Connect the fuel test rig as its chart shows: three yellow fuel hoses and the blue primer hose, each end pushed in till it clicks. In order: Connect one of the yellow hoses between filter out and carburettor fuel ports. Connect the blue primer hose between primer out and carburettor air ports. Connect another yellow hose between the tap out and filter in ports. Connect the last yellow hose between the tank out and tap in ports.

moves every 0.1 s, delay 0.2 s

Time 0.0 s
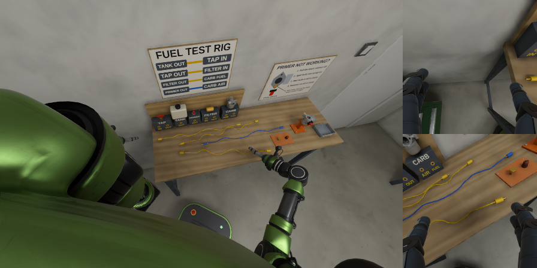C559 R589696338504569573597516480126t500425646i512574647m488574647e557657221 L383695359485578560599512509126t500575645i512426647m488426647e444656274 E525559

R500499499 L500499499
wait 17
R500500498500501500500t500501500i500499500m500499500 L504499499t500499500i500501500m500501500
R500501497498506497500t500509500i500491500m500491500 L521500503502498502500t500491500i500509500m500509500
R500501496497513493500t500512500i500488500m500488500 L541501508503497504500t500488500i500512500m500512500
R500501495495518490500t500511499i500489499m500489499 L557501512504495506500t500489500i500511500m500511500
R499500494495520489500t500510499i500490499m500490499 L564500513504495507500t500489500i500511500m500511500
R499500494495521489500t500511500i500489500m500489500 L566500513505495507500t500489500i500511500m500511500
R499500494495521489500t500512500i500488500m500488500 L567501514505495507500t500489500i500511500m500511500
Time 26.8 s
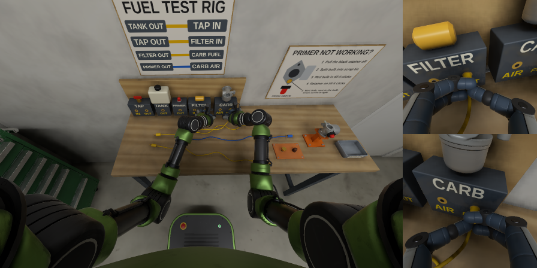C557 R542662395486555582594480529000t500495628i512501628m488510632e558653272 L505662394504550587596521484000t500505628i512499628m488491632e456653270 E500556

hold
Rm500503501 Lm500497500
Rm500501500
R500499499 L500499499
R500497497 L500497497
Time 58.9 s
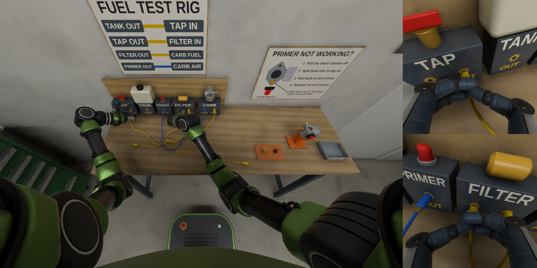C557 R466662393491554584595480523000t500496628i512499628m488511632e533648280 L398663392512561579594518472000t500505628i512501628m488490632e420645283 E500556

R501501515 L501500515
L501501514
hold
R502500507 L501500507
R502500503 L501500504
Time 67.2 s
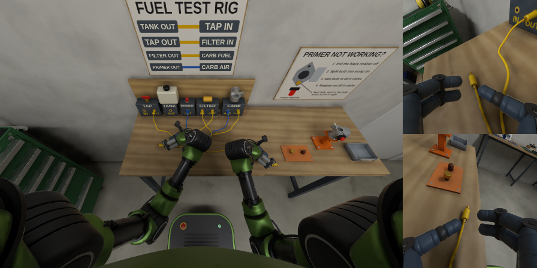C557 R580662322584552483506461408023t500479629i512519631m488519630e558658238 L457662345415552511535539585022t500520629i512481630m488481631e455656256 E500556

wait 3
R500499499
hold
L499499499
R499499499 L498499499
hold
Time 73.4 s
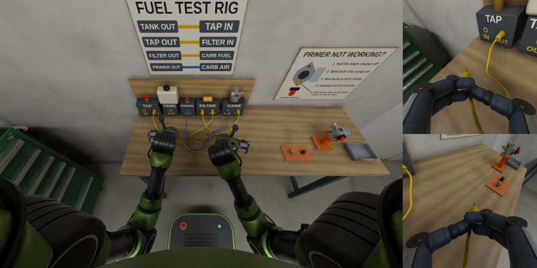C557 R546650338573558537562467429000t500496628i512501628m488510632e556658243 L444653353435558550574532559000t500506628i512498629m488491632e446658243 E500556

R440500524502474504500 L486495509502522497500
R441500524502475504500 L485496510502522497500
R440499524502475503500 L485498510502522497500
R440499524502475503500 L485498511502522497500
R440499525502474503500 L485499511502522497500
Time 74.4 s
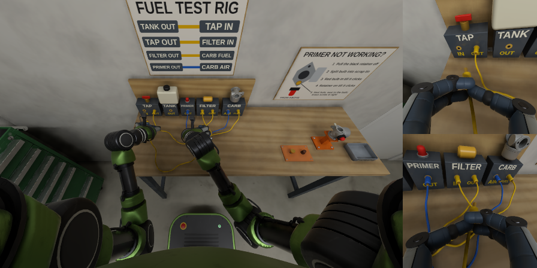C557 R497650358527559576596476485000t500496628i512501628m488511632e546656256 L433650362481559579597523506000t500506628i512498629m488491632e445658245 E500556

R442503526502475503500 L479505517501518498500
R443507526502478503500 L476510520501514498500
R445513526501484503500 L474516524500509499500
R449519525501491502500 L474521526
R457524524 L478523526
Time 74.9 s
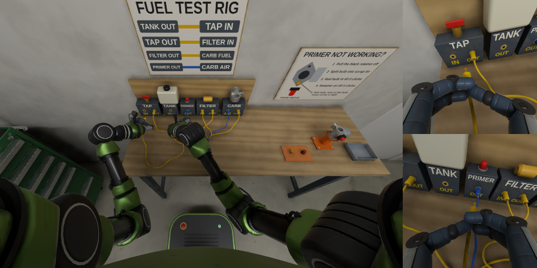C557 R473651369498557582596479517000t500496628i512501628m488511632e539654265 L426652368505557582596520481000t500506628i512498629m488491632e439657257 E500556

R468526522 L483523524
R480524519 L490520519
R491519515 L495515514t500493496i500503498m500508495
R497512510 L499509508t500494497i500502499m500507496
Rt500509494i500496498m500488494
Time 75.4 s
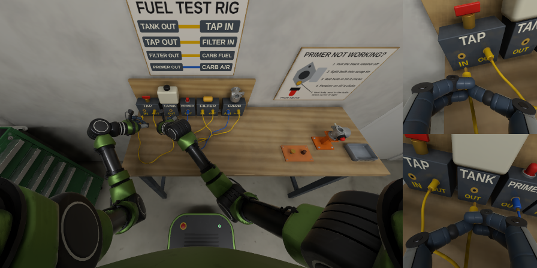C557 R456660378491557582595480524000t500496628i512501628m488511632e531649273 L418661378509557582595519476000t500506628i512498629m488491632e435654265 E500556

Rt500506497i500499500m500491496
Rt500505497m500492495
Rt500506497
Rm500492495
L501499499501500500500
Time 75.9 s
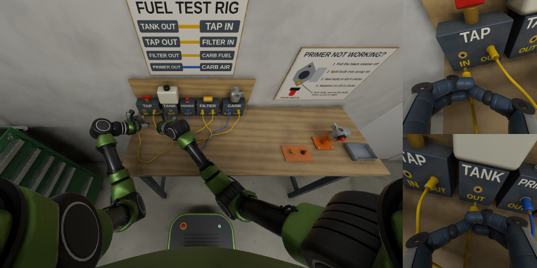C557 R455663381491557582595481524000t500495629i512502629m488510632e530648275 L417663381508557582595519477000t500505628i512498629m488491632e434654266 E500556

hold
R502499499
hold
hold
R501498506 L501496507
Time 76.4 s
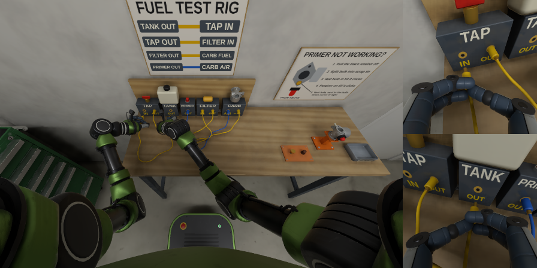C557 R455663381491557582595481524000t500496629i512502629m488510632e530648275 L417663380508557582595519477000t500505628i512498629m488491632e434654266 E500556

R501496513500499500500 L502494514499499500500
R501494519500498500500 L502492519
R501494521 L502493519
R502497517 L501496515499499500500
R501500512 L501500510
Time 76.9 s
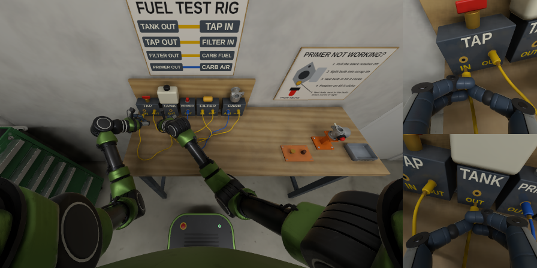C557 R455662384490557582595481525000t500496629i512502629m488510632e530647277 L417662384508557582595519477000t500505628i512498629m488491632e433653269 E500556

R501503507 L501502507
R501504505 L501504505
R501501506 L501501506
R502499506 L501499506
R502498506t500507496i500497498m500491495
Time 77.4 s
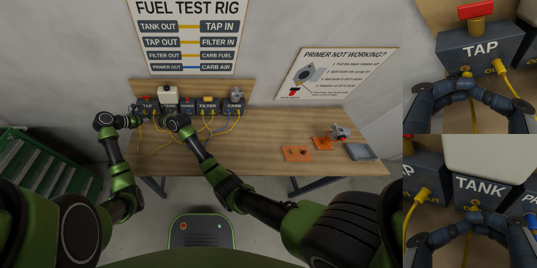C557 R455663389489557582595481526000t500496629i512502629m488510632e528645280 L418662389507558581596519478000t500505628i512498629m488491632e432652273 E500556

Rt500508494i500496497m500490494 Lt500493496i500504498m500509495
Rt500510493i500495496m500489493 Lt500492494i500505497m500510494
Rt500511492i500494496m500488493 Lt500490493i500506496m500511493
Rt500512492i500493496m500486492 Lt500489493i500506496m500512493
Rt500513490i500492495m500485491 Lt500488491i500507495m500513492
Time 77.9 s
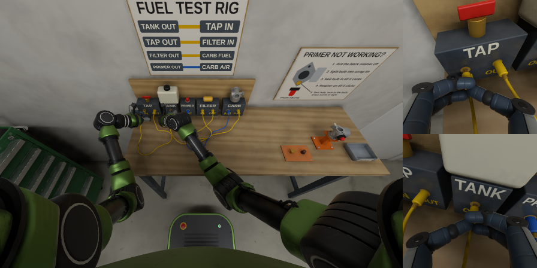C557 R455662391489557582595481526000t500496628i512502629m488510632e528645282 L418662390507558581596519478000t500505628i512499629m488491632e432651274 E500556

Lm500514492
Rt500515488i500492494m500483490 L501499502t500485489i500509494m500516490
R501499504t500516486i500491493m500482488 L501499504t500484487i500510493m500517489
R501500507t500517486i500490493 L501499507
R501500510 L501499510m500518489
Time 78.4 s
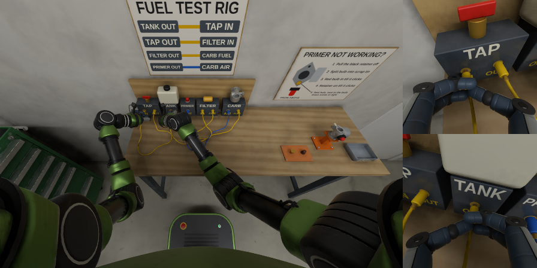C557 R455662391489557582595481526000t500496628i512500628m488511632e528645282 L418662391507558581596519478000t500505628i512500628m488491632e432651274 E500556

R501500512 L501500512
R502501514 L501501514
R502501516 L501501515
hold
hold
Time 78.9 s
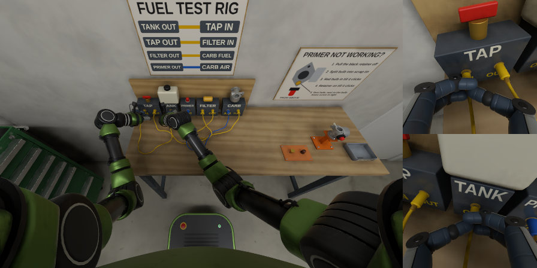C556 R455663393489557581595481526000t500497627i512499627m488511632e527644285 L418662393507558581596519478000t500504626i512501627m488490631e431651277 E500556

R502500507 L500499507
R502500504 L500499503
R502499500 L500498499
R503499497 L500498497
R503499497 L501498497
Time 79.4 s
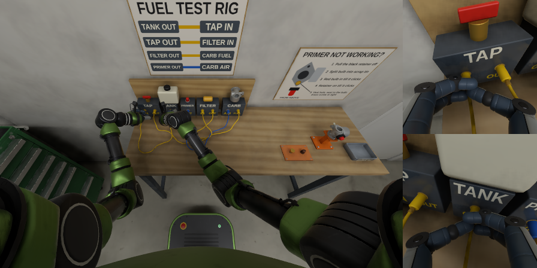C556 R454663394489557581595481526000t500497627i512499627m488511631e527643285 L418662394507558581596519478000t500505626i512501627m488491631e431650278 E500556

hold
hold
hold
Rt500515488i500492494 Lt500485489i500508495m500517489
Rt500508493i500499497m500488492 Lt500493494i500500498m500510493
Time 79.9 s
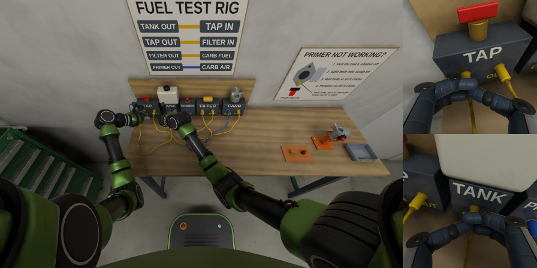C557 R455662392489557582595481526000t500497627i512499627m488511632e528644282 L418662392507558581596519478000t500505627i512501627m488491632e432651275 E500556

Rt500493500i500512502m500500497 Lt500506500i500488502m500498497
Rt500484502i500516503m500507499 Lt500515503i500481503m500491499
Rt500483503i500517504m500510500 Lt500516503i500483503m500489499
Ri500511502m500508501 Lm500491501
Rt500496500 Lt500504501m500496501
Lm500499500
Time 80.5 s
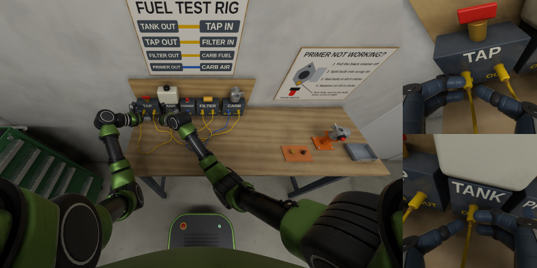C557 R455662392489557582595481526018t500482629i512515631m488517631e528644282 L418662392507558581596519478018t500518629i512484630m488483630e431651275 E500556

Rt500501500 L501498499
R501496496 L501496496
R501492492 L501492492
R501487485 L500488485
R502482477 L499482478
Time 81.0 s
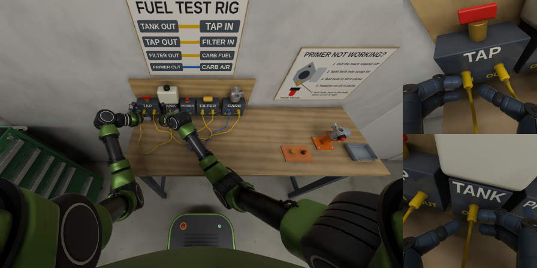C557 R455662391489557582595481526022t500480629i512519631m488519631e528644282 L418662391507558581596519478022t500520630i512481631m488481630e431651274 E500556

R503478466 L498477467
R505474456 L497473457
R507472446 L495471447
R509470441 L494469441
R509469437 L493469437
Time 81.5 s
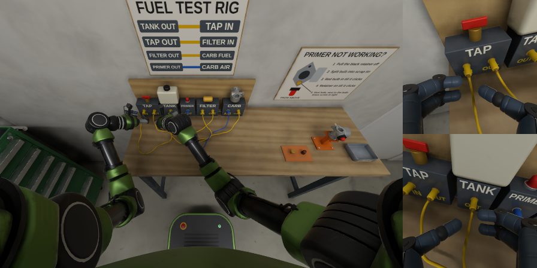C557 R456655380489557582595481526022t500480629i512519631m488519631e530647277 L417654380507558581596519478022t500520630i512481631m488481630e432653269 E500556

R509471440 L494471440
R506479457 L496480457
R504488476 L498488476
hold
hold
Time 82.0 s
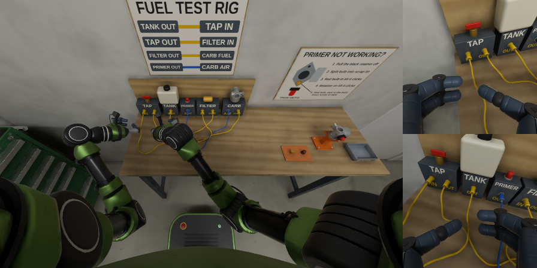C557 R459644359489557582595481526022t500480629i512519631m488519631e534652266 L414644359507558581596519478022t500520630i512481631m488481630e435656259 E500556

hold
hold
hold
L501499499
L502499499
